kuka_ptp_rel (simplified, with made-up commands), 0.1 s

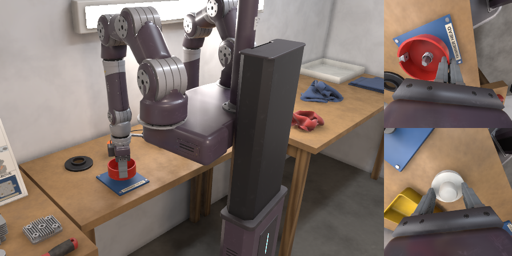R joints 19 33 73 74 -35 0 -35, 307 -275 843, -1 0 -100, -77 63 1, 64. L joints -18 45 45 97 0 -7 70, 316 103 862, -1 0 -100, -78 63 1, 9. Torso joints 859. Base. Camera -506 846 1558, 53 -74 -43, -80 -59 4

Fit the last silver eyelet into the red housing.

R: PTP_REL {A1 0.02, A2 0.03, A3 0.06, A4 -0.10, A5 -0.01, A6 0.00, A7 0.00}
L: GRIP(0.0)
